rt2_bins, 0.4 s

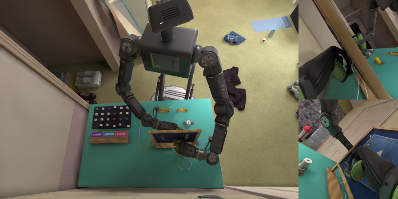R 395 167 123, 13 71 -69, -5 70 71, 0, tips 18 37 106, 19 52 108, 7 45 63, -10 41 57, -22 41 52. L 464 154 125, -10 -73 -68, 0 68 -73, 0, tips 19 -37 106, 21 -53 108, 6 -45 63, -10 -43 56, -22 -42 51. Base. Camera 642 204 1206, -35 -25 -91, -30 94 -14

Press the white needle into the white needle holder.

0 128 128 128 128 128 128 255 128 128 128 128 128 128 128 128 128 128 128 128 128 128 128 128 128 128 128 128 128 235 128 132 128 127 120 128 128 127 133 128 128 131 128 129 130 128 128 128
